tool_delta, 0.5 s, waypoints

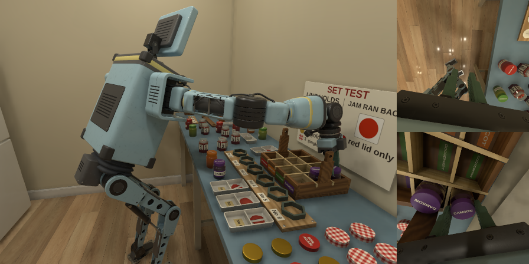R 491 375 676, 17 96 -21, 77 1 64, 46. L -272 236 1446, -1 100 0, 100 1 -1, 22. Base. Camera 460, 0 32 95, 100 1 0

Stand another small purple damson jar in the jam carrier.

R502500503501500500515 L500500500 B500500500
